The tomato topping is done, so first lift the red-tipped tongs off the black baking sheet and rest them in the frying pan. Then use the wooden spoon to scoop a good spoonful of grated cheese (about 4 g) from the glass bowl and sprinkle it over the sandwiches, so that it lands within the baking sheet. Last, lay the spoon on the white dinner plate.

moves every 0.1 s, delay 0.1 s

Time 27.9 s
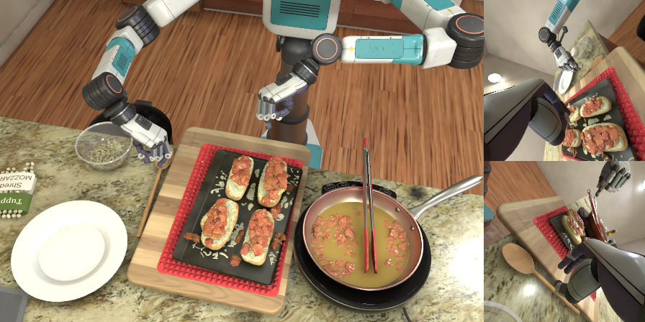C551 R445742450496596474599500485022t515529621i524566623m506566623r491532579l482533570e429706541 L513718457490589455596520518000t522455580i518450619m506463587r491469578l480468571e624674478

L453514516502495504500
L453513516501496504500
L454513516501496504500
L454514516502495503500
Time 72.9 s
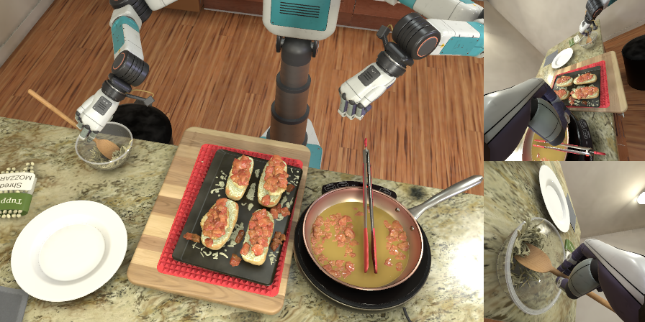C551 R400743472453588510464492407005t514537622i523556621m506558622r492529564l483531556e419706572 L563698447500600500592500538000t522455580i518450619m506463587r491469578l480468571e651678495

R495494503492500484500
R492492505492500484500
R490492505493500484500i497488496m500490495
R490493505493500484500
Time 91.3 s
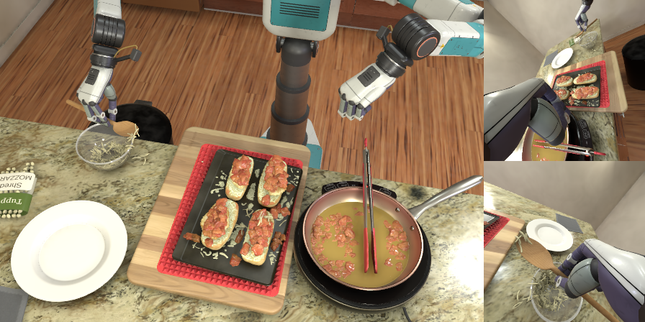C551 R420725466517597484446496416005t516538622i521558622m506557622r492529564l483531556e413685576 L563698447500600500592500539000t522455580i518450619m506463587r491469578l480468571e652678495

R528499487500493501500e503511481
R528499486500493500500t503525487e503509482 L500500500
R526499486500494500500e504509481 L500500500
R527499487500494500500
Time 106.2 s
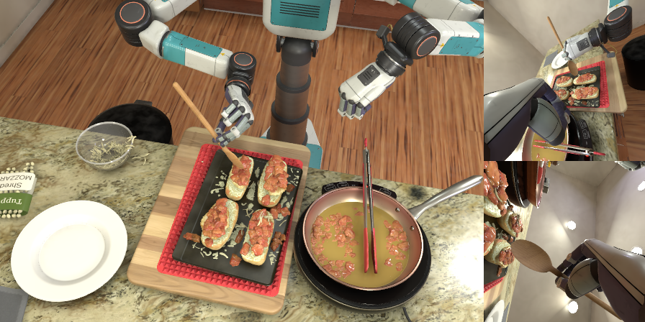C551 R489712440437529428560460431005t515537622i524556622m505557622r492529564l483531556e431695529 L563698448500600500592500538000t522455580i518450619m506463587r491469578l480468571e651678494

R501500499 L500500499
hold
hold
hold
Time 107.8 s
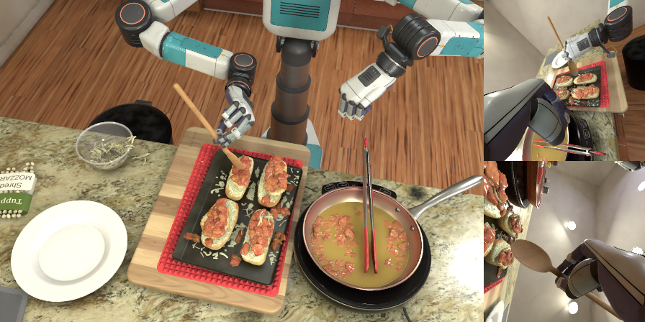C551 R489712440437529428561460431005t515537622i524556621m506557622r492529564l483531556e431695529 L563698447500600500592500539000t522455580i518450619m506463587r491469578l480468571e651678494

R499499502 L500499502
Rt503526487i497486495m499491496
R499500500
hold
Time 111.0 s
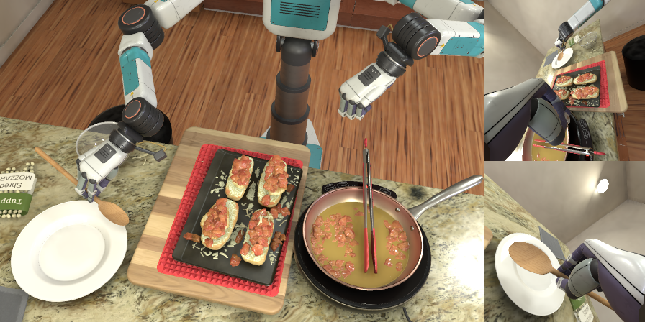C551 R408736414462591483441462429005t514537622i521556621m505558622r492529564l483531556e437697523 L563698447500600500592500539000t522455580i518450619m506463587r491469578l480468571e651678494

R461523488498507494500
R471526490498505495500
R483527494498503497500
R494528497498501498500
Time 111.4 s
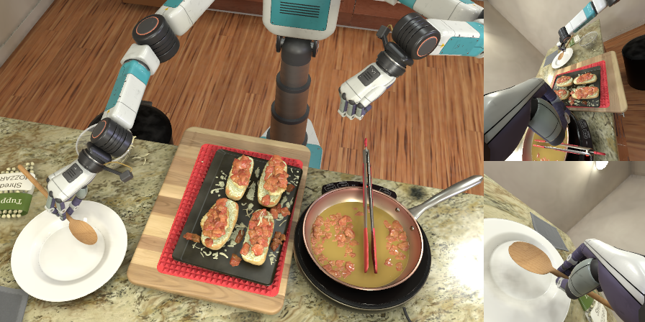C551 R395748410469594483432466435005t514537622i521556621m505558622r492529564l483531556e448697513 L563698447500600500592500539000t522455580i518450619m506463587r491469578l480468571e651678494

R499523499
R500515500
R500507500
R501502500
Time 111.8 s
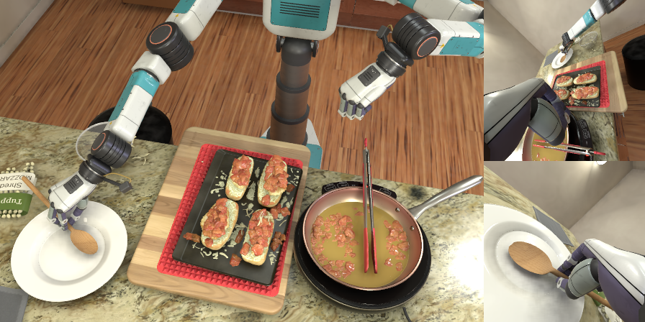C551 R394755410470594482432466435005t514537622i521556621m505558622r492529564l483531556e456698508 L563698447500600500592500539000t522455580i518450619m506463587r491469578l480468571e651678494

hold
hold
hold
hold
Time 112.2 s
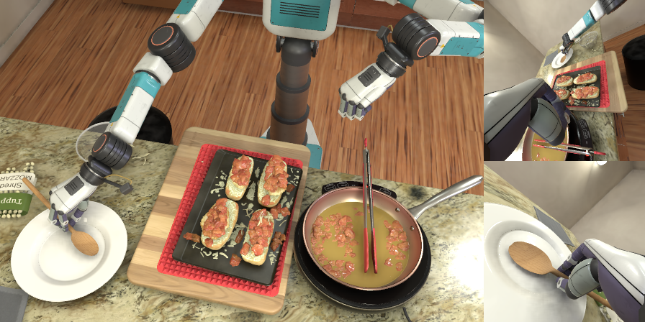C551 R395756410470594482432466435005t514537622i521556621m505558622r492529564l483531556e456698508 L563698448500600500592500539000t522455580i518450619m506463587r491469578l480468571e651678495

R500499500
R499500500
hold
hold
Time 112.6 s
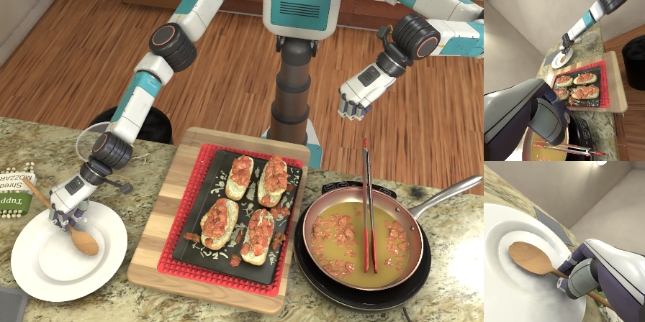C551 R395756410469594482432466436005t514537622i521556621m505558622r492529564l483531556e457698508 L563698447500600500592500538000t522455580i518450619m506463587r491469578l480468571e651678494

R500499501
hold
R501499500
hold
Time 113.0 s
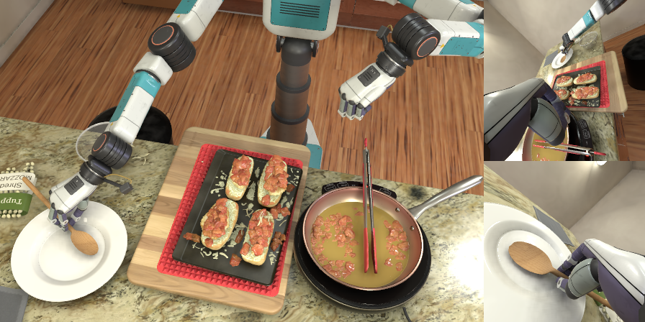C551 R395756410469594482432466435005t514537622i521556621m505558622r492529564l483531556e456698508 L563698447500600500592500538000t522455580i518450619m506463587r491469578l480468571e651678494

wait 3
Rt505521490i500492497m500492496
Rt502507497i500497499m500497499
Rt500499500i499500500m500501500r500500501
Ri499501500r500500501
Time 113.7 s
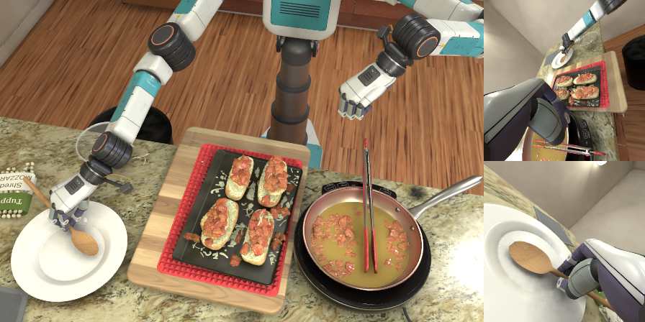C551 R395755410469594482432466435007t514535622i522556621m506558622r492529564l483531556e456698508 L563698447500600500592500538000t522455580i518450619m506463587r491469578l480468571e651678494

Rm500501500r500500499
Rt500500499i500501500m500501500r500500499
Rt500498500i500503501m500503500
Rt500493499i500508501m500507500r500500503l500500503
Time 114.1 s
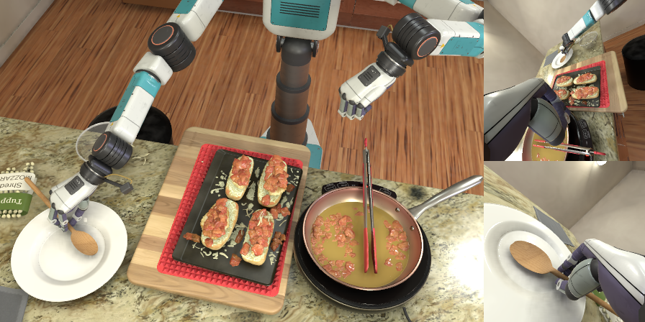C551 R395755410469594482432466435010t514534622i521558622m506559622r492529564l483531556e456698508 L563698447500600500592500539000t522455580i518450619m506463587r491469578l480468571e651678494

Rt501494500i501508501r499501506l500500508
Rt501497500i502505501l500500507
Rm501501501l500501509
Rr500501503
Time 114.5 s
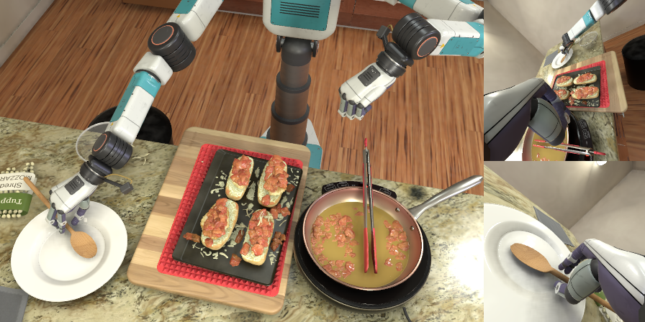C551 R395755410469594482432466435023t515528622i523566623m506566622r492530571l483530562e456698508 L563698447500600500592500539000t522455580i518450619m506463587r491469578l480468571e651678494

Rr500501503l500501505
R500499501r500501503l500502505
R500498501r500501503l500501502
R503490501l500501502
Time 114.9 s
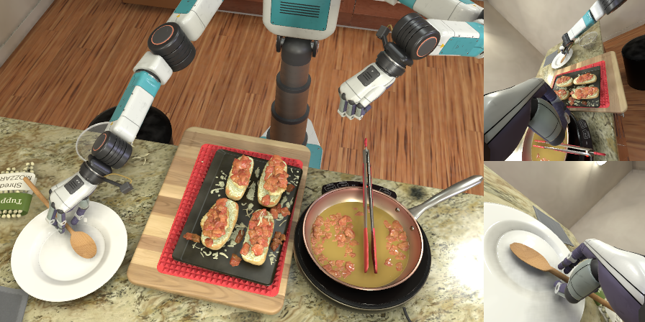C551 R394755410469594482432466436022t515529622i523565623m507566623r492531576l482532568e456698509 L563698448500600500592500538000t522455580i518450619m506463587r491469578l480468571e651678494

R506481502r500500502l500501502
R509474507500499499500
R514471512501497498500e465494527
R519473521503493498500
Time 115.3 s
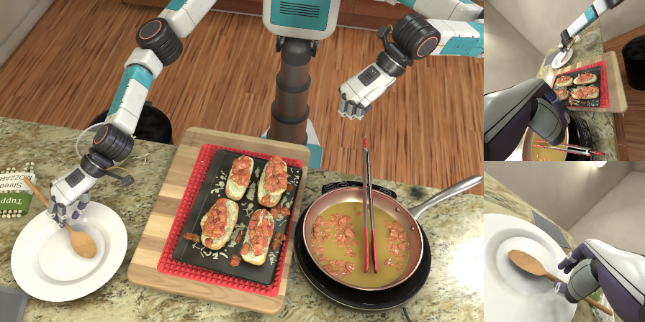C551 R398746412470594482432466435022t515529622i523565623m507566623r492531578l481533570e442698519 L563698447500600500592500539000t522455580i518450619m506463587r491469578l480468571e651678495

R524477529504490496500
R526480535505488495500
R529481537506486495500
R530485537507485495500
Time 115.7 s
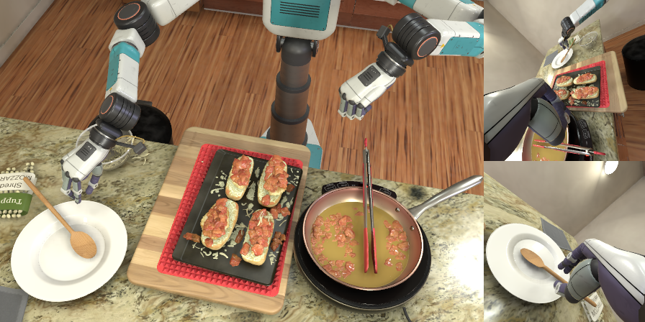C551 R409737425477596484442473423022t515529622i523566623m507566623r492531578l481533570e426696537 L563698447500600500592500539000t522455580i518450619m506463587r491469578l480468571e651678494

R528490537507485494500e479488534
R526496536506485494500e482487532
R524502536506486494500
R523506535506487495500
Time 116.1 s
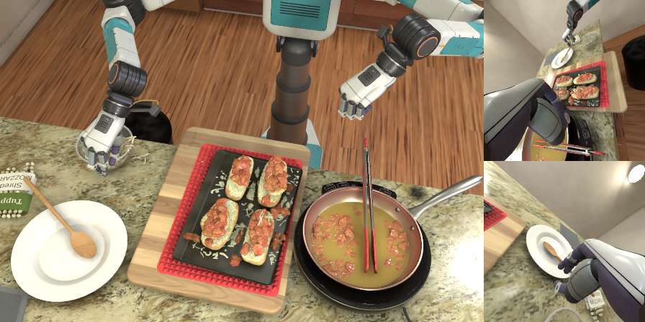C551 R422733441488599489460485410022t515529622i523566623m507566623r492531578l481533570e418691552 L563698447500600500592500538000t522455580i518450619m506463587r491469578l480468571e651678494

R522508533506487495500
R521509533506487495500
R520509532506487495500
R517508527505489495500
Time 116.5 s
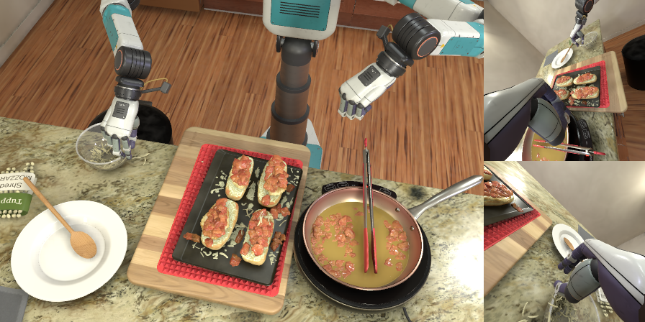C551 R432737457495600496477495403022t515529622i523566623m507566623r492531578l481533570e415688563 L563698447500600500592500538000t522455580i518450619m506463587r491469578l480468571e651678494

R512506519503492496500
R507503511502495498500
hold
hold
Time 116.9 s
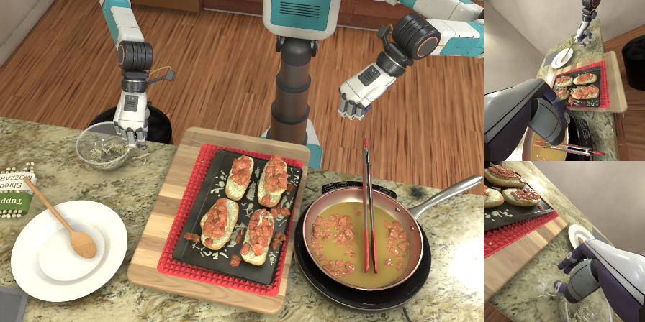C551 R436739464500600500488500401022t515529622i523566623m507566623r492531578l481533570e414687567 L563698447500600500592500539000t522455580i518450619m506463587r491469578l480468571e651678494

L500499501
hold
hold
hold
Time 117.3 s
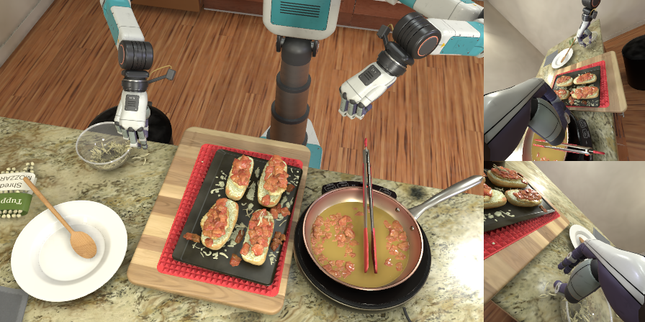C551 R436739464500600500488500401022t515529622i523566623m507566623r492531578l481533570e414687567 L563698447500600500592500539000t522455580i518450619m506463587r491469578l480468571e651678495

R498500500
hold
hold
R501500499 L501500501
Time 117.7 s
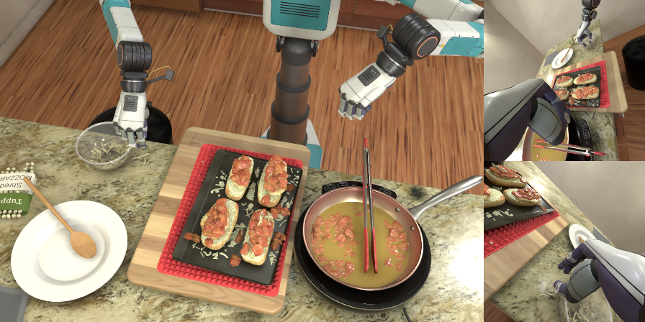C551 R436740464500600500488500401022t515529622i523566623m507566623r492531578l481533570e414687567 L563698447500600500592500538000t522455580i518450619m506463587r491469578l480468571e651678494

hold
R500500501500499500500
R498502502499493500500
R496504504498487500500
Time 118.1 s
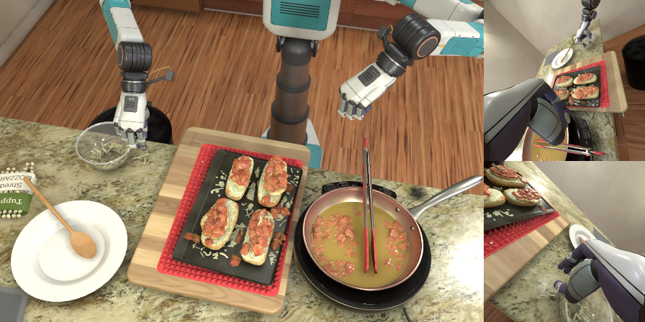C551 R436740464500600500490500400022t515529622i523566623m507566623r492531578l481533570e414687568 L563698447500600500592500539000t522455580i518450619m506463587r491469578l480468571e651678494

R495505505498484500500
R495506505498484500500
R495504504498488500500
R495502503499493500500
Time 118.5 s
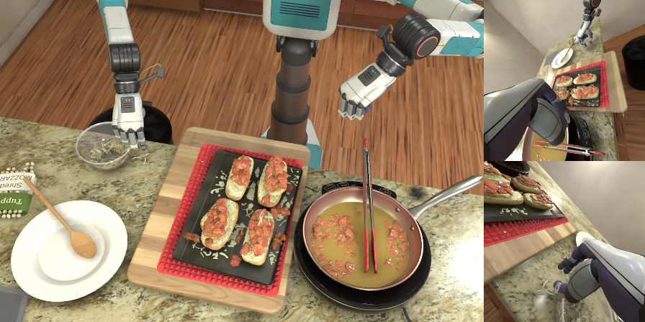C551 R434742466500600497513497401022t515529622i523566623m507566623r492531578l481533570e413686571 L563698447500600500592500539000t522455580i518450619m506463587r491469578l480468571e651678494

R495501502
R495500501
R495499500
R495497500
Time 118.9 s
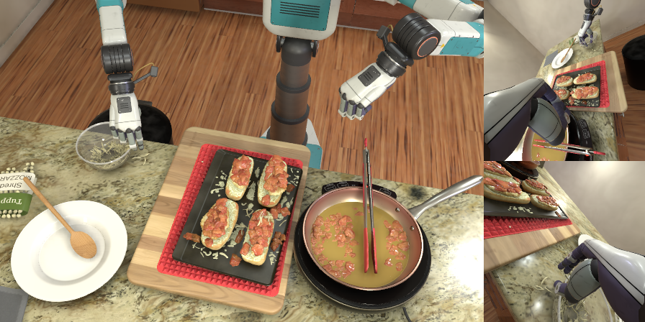C551 R431743466500600497517497402022t515529622i523566623m507566623r492531578l481533570e413686572 L563698447500600500592500539000t522455580i518450619m506463587r491469578l480468571e651678494

R495496500
R495496501
R495496501
R494497500
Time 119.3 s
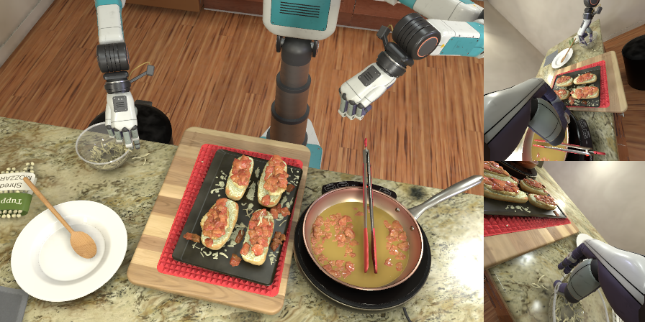C551 R429741466500600497517497401022t515529622i523566623m507566623r492531578l481533570e413685572 L563698447500600500592500539000t522455580i518450619m506463587r491469578l480468571e651678494

R492498500
R491499501
R490498501 L500499501
R491495502500500501500
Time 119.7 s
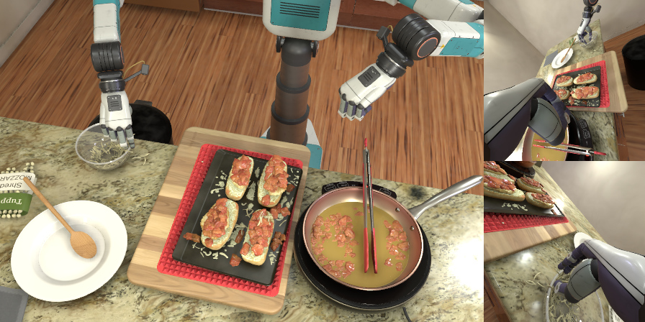C551 R425741466500600497517497401022t515529622i523566623m507566623r492531578l481533570e413685573 L563698447500600500592500538000t522455580i518450619m506463587r491469578l480468571e651678494

R498488501499500505500
R508482499498499509500
R520482499498498512500
R528486500498497513500
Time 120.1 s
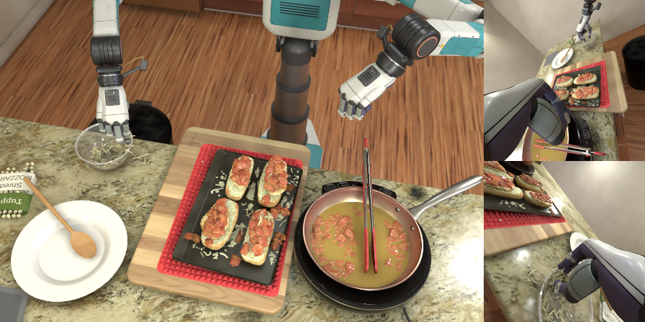C551 R426735466491599495518496402022t515529622i523566623m507566623r492531578l481533570e413684573 L563698447500600500592500539000t522455580i518450619m506463587r491469578l480468571e651678494

R527489500498497511500
R520492500498498508500
R510496501499499505500
hold
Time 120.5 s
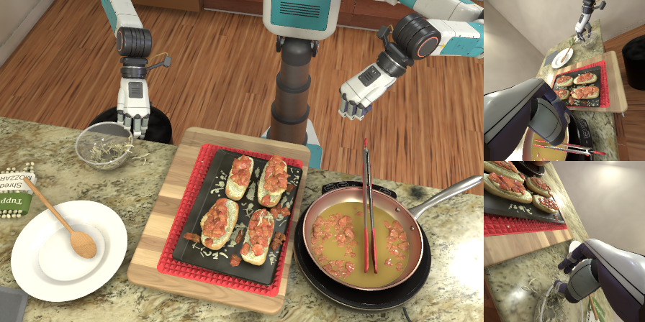C551 R436731466476597491522496403022t515529622i523566623m507566623r492531578l481533570e413684571 L563698447500600500592500539000t522455580i518450619m506463587r491469578l480468571e651678494

hold
hold
hold
R501499501
R502499501
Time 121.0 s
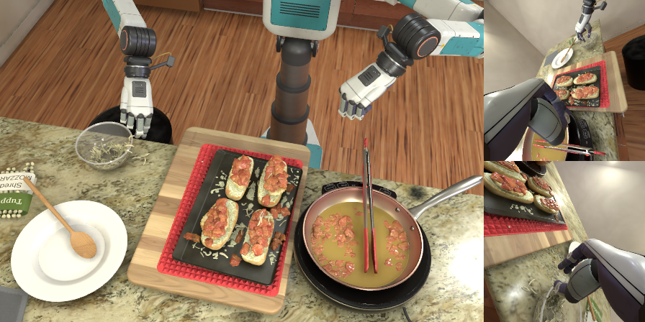C551 R436731466475596491522497403022t515529622i523566623m507566623r492531578l481533570e413684571 L563698447500600500592500539000t522455580i518450619m506463587r491469578l480468571e651678494

R502500501
R501500501
hold
hold
hold
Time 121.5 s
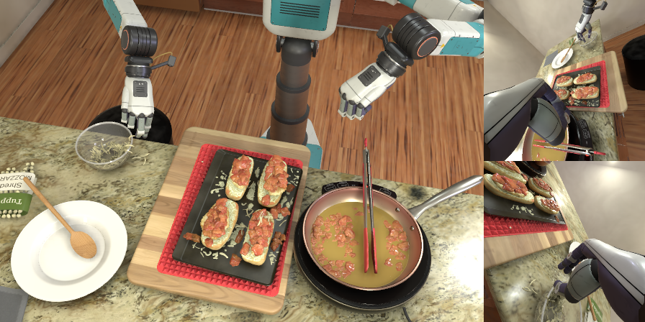C551 R436731467475596491522497403022t515529622i523566623m507566623r492531578l481533570e413684571 L563698447500600500592500539000t522455580i518450619m506463587r491469578l480468571e651678494

Rt500497501i500505500m499498499
Rt500486502i499517500m499491495
Rt500474502i496529498m499478480
Rt500470500i496531495m500475470
Rt500474498i495522495m501482474
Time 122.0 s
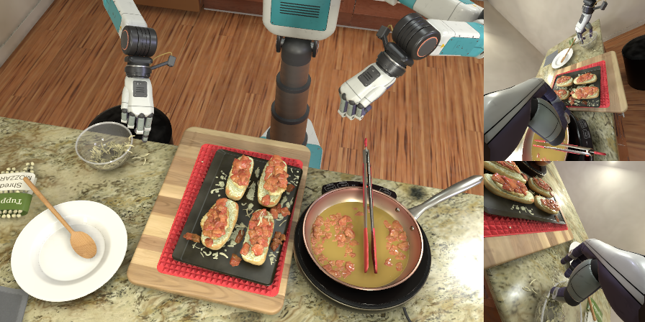C551 R436731466475596491522497403047t515506624i520592622m505545606r492531578l481533570e413684571 L563698447500600500592500539000t522455580i518450619m506463587r491469578l480468571e651678494

Rt500484498i495511497m501492485
Rm500497493
Rm500498495
Rt500500499i499499500
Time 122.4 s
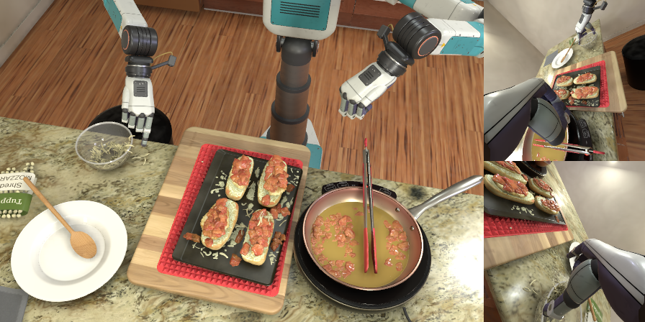C551 R437731466475596491523497403064t515490622i516603619m506537589r492531578l481533570e413684571 L563698447500600500592500539000t522455580i518450619m506463587r491469578l480468571e651678495

R500503502499499502500t500505500i500496502
R500508504499498504500t500508500i500493502
R500511504499498504500t500510500i500491502
R500510503499497504500t500510499i500491502
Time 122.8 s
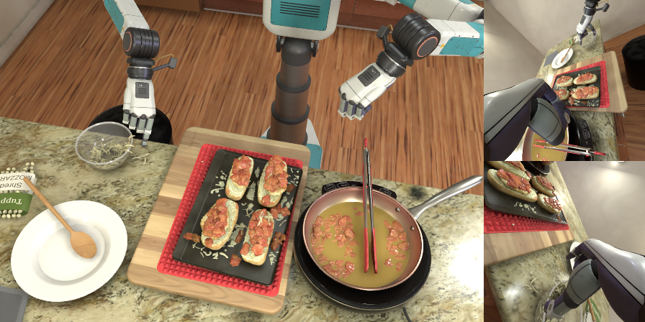C551 R436734467471595489525497403053t515498622i515596621m506536587r492531578l481533570e413685572 L563698447500600500592500538000t522455580i518450619m506463587r491469578l480468571e651678494

R501510503499497505500t500510494i500492497
R501510504499497505500t500511488i500491492
R500510504500497505500t500509487i500490487e500499501
R500510504500497505500t501509489i501490486e500498500
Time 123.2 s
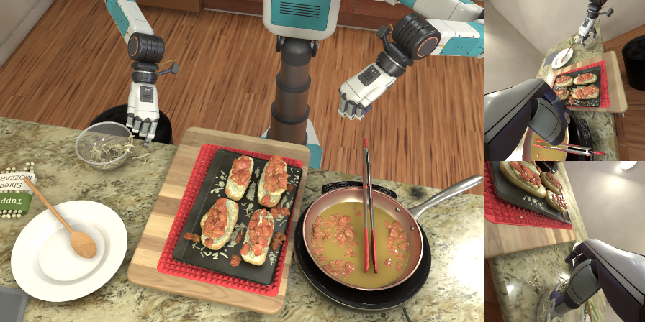C551 R436739469465593487530498405033t515512612i515584614m506536587r492531578l481533570e413685573 L563698447500600500592500539000t522455580i518450619m506463587r491469578l480468571e651678494

R500510503499497505500t501509493i501490491
R500510503499497505500t502510495i502490495
R500510504499498504500t501510497i501491499
R500510503499498504500t501508499i501495500
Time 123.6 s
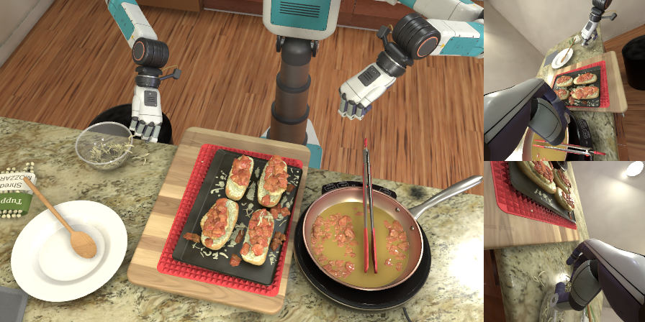C551 R436743470459590484534499406016t517523604i517572605m506536587r492531578l481533570e413686574 L563698447500600500592500539000t522455580i518450619m506463587r491469578l480468571e651678494

R499510502499498504500t500504500i500495500
R499509502499498503500i500496500
R498509502499498503500
R498509501500498503500t500502500
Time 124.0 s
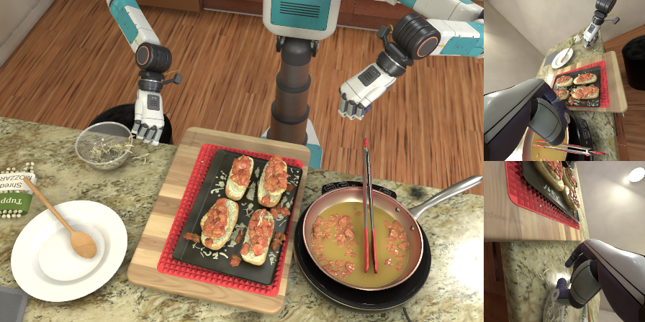C551 R435747471454587481537499407009t517527604i518567605m506536587r492531578l481533570e413687574 L563698447500600500592500539000t522455580i518450619m506463587r491469578l480468571e651678494

R498509500500498502500t500500499i500498499m500500499r500500499l501500500
R498508500t500504498i501493497m500499497r500499497l501499498
R498508500499499501500t500501500i500499500m500501500r499500500l501500500
R497507501t500502499i500498499m500501500r500500499
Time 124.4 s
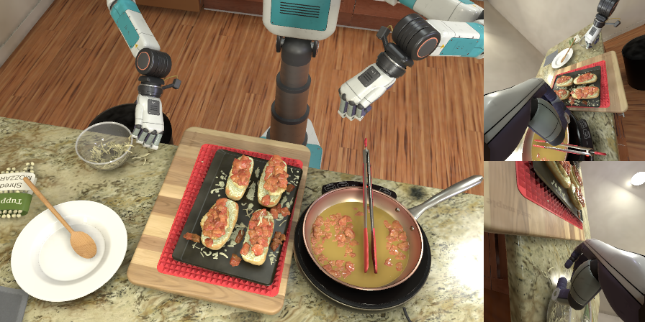C551 R434751471453586480539500408004t517530603i518563604m506535585r492531577l482532569e413688574 L563698447500600500592500538000t522455580i518450619m506463587r491469578l480468571e651678494

R497507500500499501500t500499501i499503501m500501502r500500501
R498508497500499501500m500500501l500500501
R498508497
R498507499499499501500
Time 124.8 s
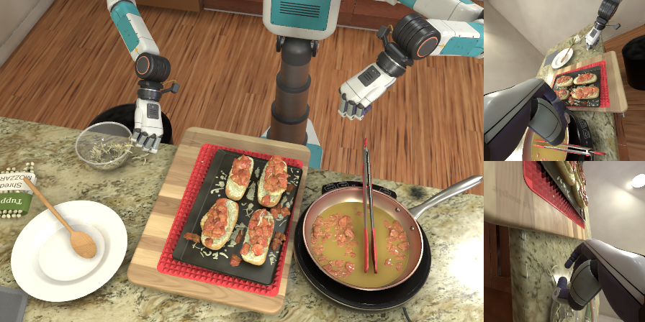C551 R433755470452585479540500408006t517529604i518565605m506536587r492531578l482532570e414690573 L563698447500600500592500539000t522455580i518450619m506463587r491469578l480468571e651678494

R498504500
R499501501500500500500
hold
hold
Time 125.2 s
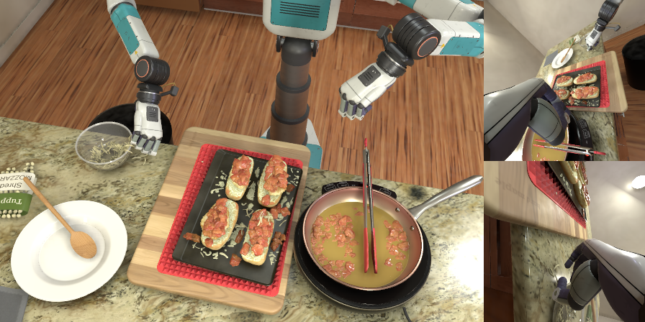C551 R432756470452585479540500409007t517529604i518565605m506536587r492531578l482532570e414690573 L563698447500600500592500539000t522455580i518450619m506463587r491469578l480468571e651678494

hold
hold
hold
R499499501
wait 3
R501504500498500502500
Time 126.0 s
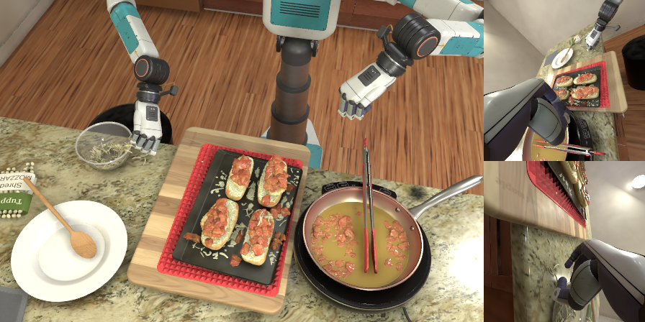C551 R432756470452585479540500408007t517529604i518565605m506536587r492531578l482532570e414690574 L563698447500600500592500539000t522455580i518450619m506463587r491469578l480468571e651678494

R503509500496500504500
R503511501496500504500
R501509501496500504500
R500507500
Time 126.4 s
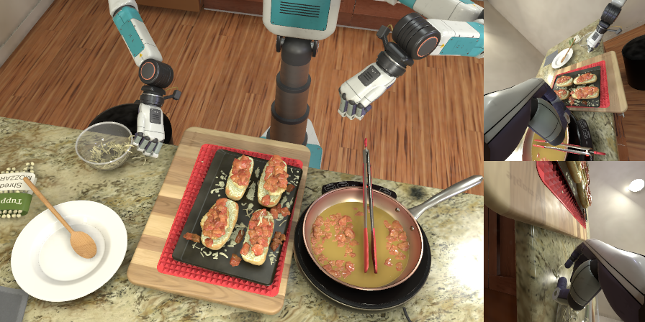C551 R433760470447581474540497409007t517529604i518565605m506536587r492531578l482532570e414693574 L563698447500600500592500539000t522455580i518450619m506463587r491469578l480468571e651678494

R499505500
R499504500
R499505500
hold
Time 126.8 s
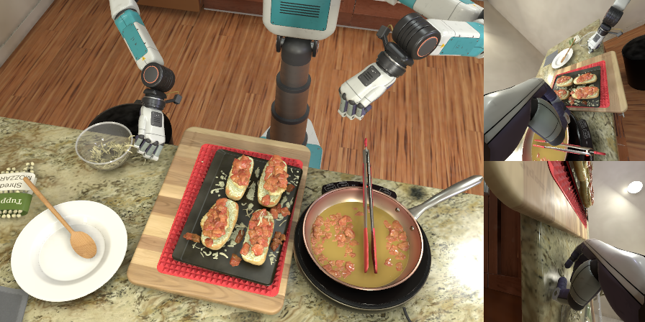C551 R432762470446580473540497409007t517529604i518565605m506536587r492531578l482532570e415694573 L563698447500600500592500539000t522455580i518450619m506463587r491469578l480468571e651678494

hold
Rt501500500
hold
hold
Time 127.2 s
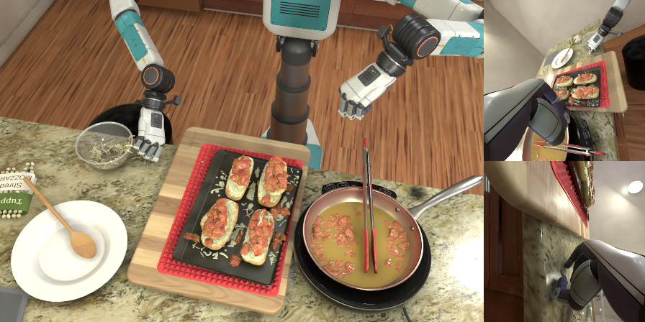C551 R432763469446580473540497409007t517529604i518565605m506536587r492531578l482532570e415694573 L563698447500600500592500539000t522455580i518450619m506463587r491469578l480468571e651678494

hold
R500500500
hold
hold
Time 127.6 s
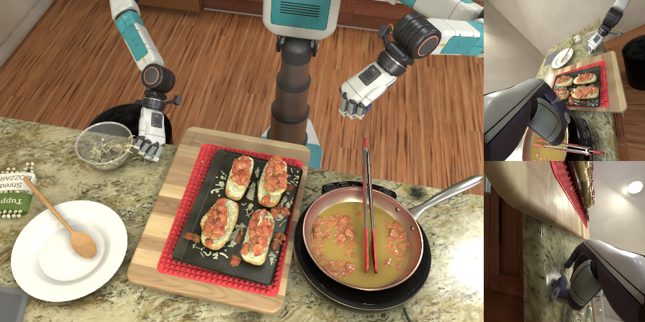C551 R432763469446580473541497409007t518529604i518565605m506536587r492531578l482532570e415694573 L563698447500600500592500539000t522455580i518450619m506463587r491469578l480468571e651678495

R499501501t500503500i500497500
R499502500t500505500i501495499
hold
Ri500495499
